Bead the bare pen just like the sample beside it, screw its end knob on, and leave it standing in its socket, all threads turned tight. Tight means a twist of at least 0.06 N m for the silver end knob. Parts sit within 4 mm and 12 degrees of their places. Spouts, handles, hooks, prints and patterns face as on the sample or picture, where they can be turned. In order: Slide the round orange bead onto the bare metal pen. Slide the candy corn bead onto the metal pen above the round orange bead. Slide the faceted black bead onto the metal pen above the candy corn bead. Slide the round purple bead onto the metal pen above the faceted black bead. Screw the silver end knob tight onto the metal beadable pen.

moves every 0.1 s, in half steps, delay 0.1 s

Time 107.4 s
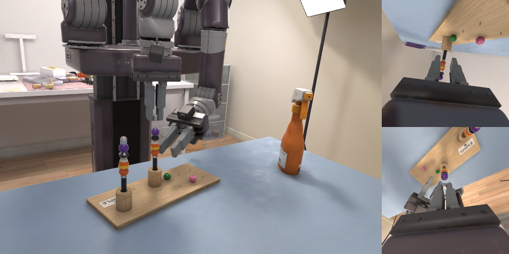C517 R485544402500600500405500469011e459430432 L491565405457539419588499453026e514474462

R500498502
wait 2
R500502490 L495504493500500502500
R502504479 L488510482
R501506484 L488514478
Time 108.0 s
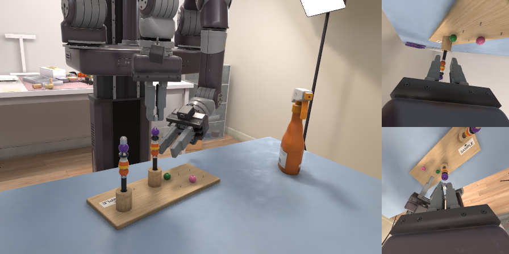C517 R486544401500600500405500469011e460431431 L491565404457539419588500453026e514475461

R499508494 L487510476
R500506500 L488504480
R500504502 L491502487
R502502502 L494500489
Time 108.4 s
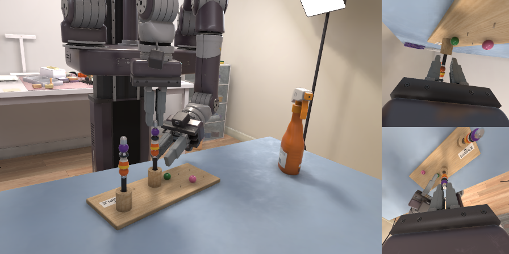C517 R486546398500600500405500469011e460433429 L488568398457539419588500453026e511478460

R504500499 L494498489
L495498495
hold
R501498504
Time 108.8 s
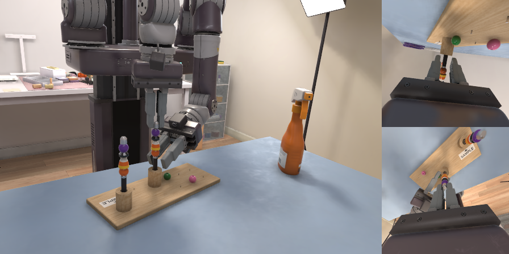C517 R486547398500600500405500469011e460434428 L487568396457539419588500453026e510478459

L501498504500500500474
hold
hold
hold
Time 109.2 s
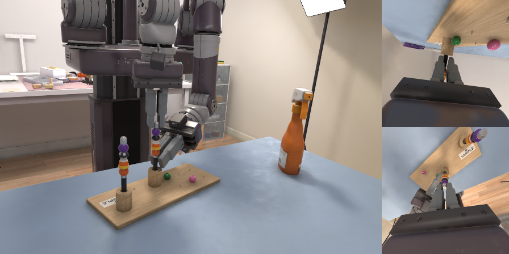C517 R487547398500600500405500469011e461434429 L487568396457539419588500453009e510478459

hold
hold
hold
R500500502500502500500
R500500502500514500500
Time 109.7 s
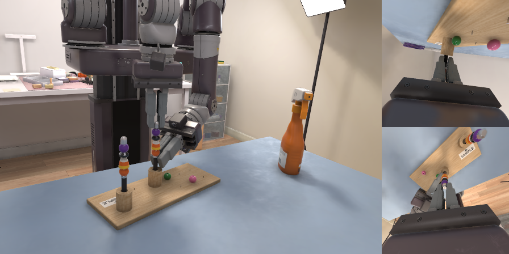C517 R487547398500600500405500470011e461434429 L487568396457539419588500453009e510478459

R500500502500528500500
R502500502500544500500
R503500504498554502500
R503500504498558502500
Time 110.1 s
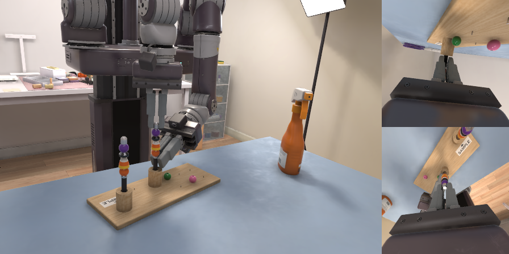C517 R487547398500600500400500495011e461434428 L487568396457540419588500453009e510478459

R502500502500560500500
R502500502500560500500
R502500502500558502500
R502500502500560502500
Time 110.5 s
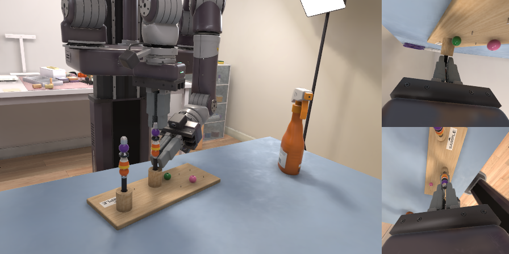C517 R488547398500600500411500545011e461434428 L487568396457539419588500453009e510478459

R502500500498560500500
R502500500498558500500
R502500500500558502500
R502500500500560502500
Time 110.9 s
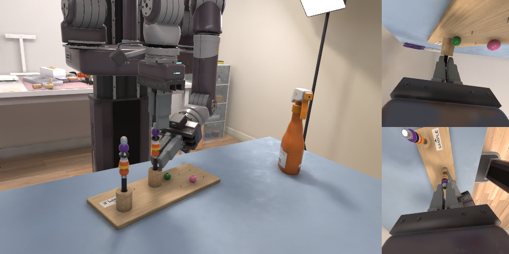C517 R489547397500600500435500576011e462434428 L487568396457539419588500453009e510478459

R500500500500560500500
R500500500500560500500
R500500500500560500500
R500500498500558502500
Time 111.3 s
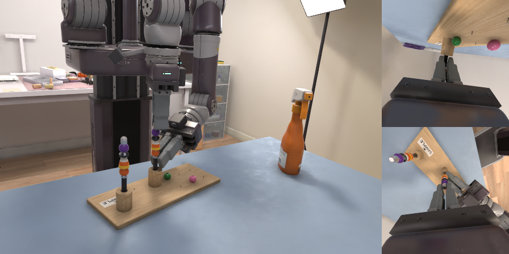C517 R489547396501600500476500597011e462435428 L487568396457539419588500453009e510478459

R500500498500558502500
R498500498500560500500
R498500500500560500500
R498500500500560502500
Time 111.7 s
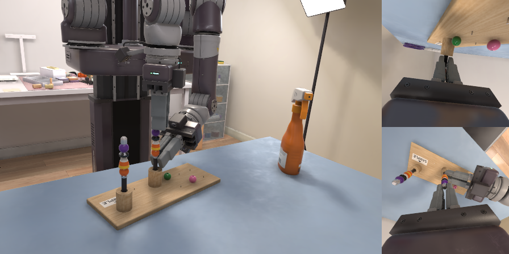C517 R489547395501600500521500598011e462435428 L487568396457540419588500453009e510478459

R498500500500560502500
R496500499500560500500
R496500499500558500500
R496500501500558502500
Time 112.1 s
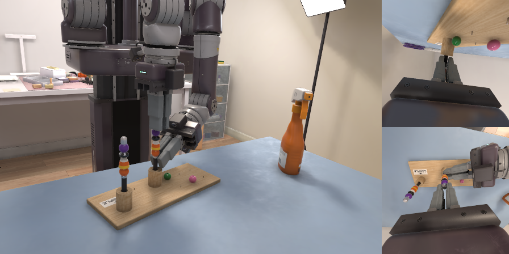C517 R489547395501600500563500578011e461435427 L487568396457540419588500453009e510478459

R496500501500560502500
R496500501498560500500
R496500501498558500500
R494500501500558502500
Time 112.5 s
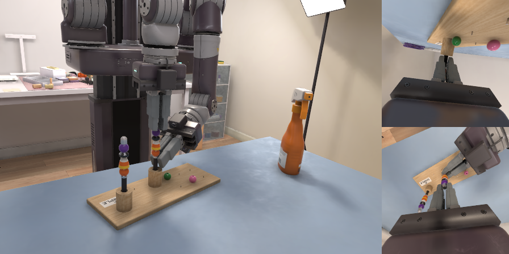C517 R488547394500600500593500537011e461435427 L487568396457539419588500453009e510479459

R494500501500560502500
R494500501500560500500
R494500503500560500500
R494500503500558502500
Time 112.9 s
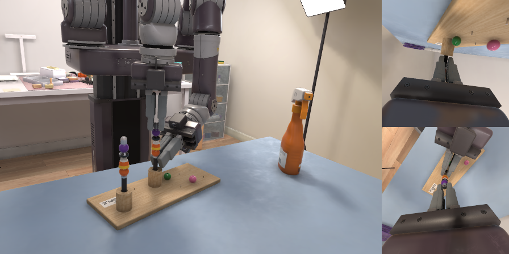C517 R487547394501600500600499498011e460435427 L487568396457540419588500453009e510478459

R496500503500558502500
R496500503498558502500
R495500505498558502500
R495500505500560500500
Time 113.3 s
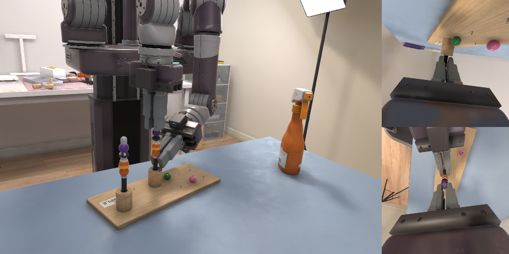C517 R486547394500600500586500449011e460435427 L487568396457539419588501453009e510478459

R497500505500560500500
R497500505500558502500
R497500507500560502500
R497500507500560500500
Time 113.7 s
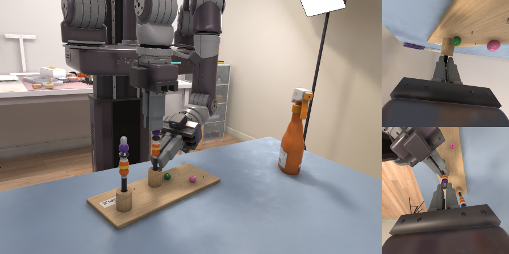C517 R486547395500600500559500420011e460435427 L487568396457540419588501453009e510478459

R499500506500560500500
R499500506500560502500
R499500506500556502500
R499500506500546500500
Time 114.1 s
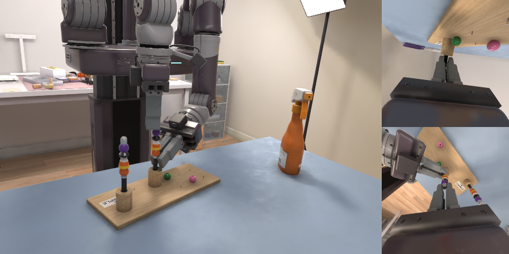C517 R485547395500600500517500402011e459435427 L487568396457539419588501453009e510478459

R499500504500536500500
R499500504500520502500
hold
R500500502
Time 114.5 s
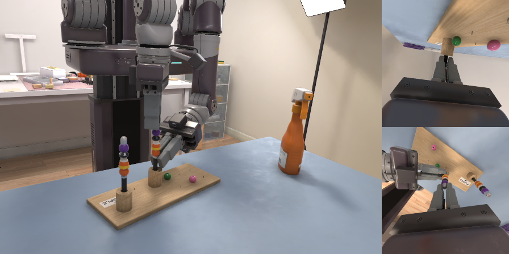C517 R485547396500600500495500400011e459434428 L487568396457540419588500453009e510478459

hold
R500500502500498500510
R500500502500498500507
hold
hold
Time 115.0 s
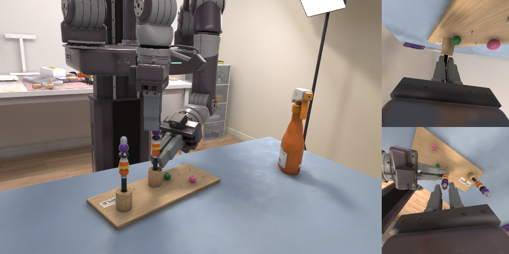C517 R485547396500600500495500400021e460435428 L487568396457539419588500453009e510478459

hold
R507496503
R513496502498496500500
R511496502498476500500
